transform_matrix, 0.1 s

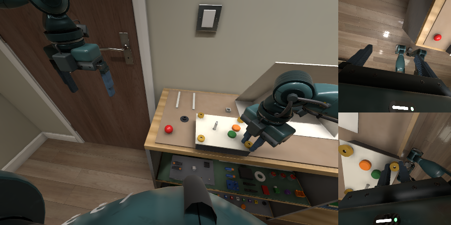R 383 -204 71, 0 0 -100, -83 -55 0, 22. L 394 288 217, 0 0 -100, 0 -100 0, 110. Base. Camera 110 13 435, 71 12 -69, 16 -99 0
right matrix: 0.550 -0.835 -0.003 0.383 -0.835 -0.550 0.003 -0.204 -0.004 0.001 -1.000 0.071; gripper: 0.022
left matrix: 1.000 -0.001 0.000 0.394 -0.001 -1.000 0.000 0.288 0.000 0.000 -1.000 0.217; gripper: 0.110
base: 0.000 0.000 0.000

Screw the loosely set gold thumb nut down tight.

right matrix: 0.111 -0.994 -0.010 0.383 -0.994 -0.111 0.005 -0.204 -0.006 0.009 -1.000 0.071; gripper: 0.014
left matrix: 1.000 0.000 0.000 0.394 0.000 -1.000 0.000 0.288 0.000 0.000 -1.000 0.217
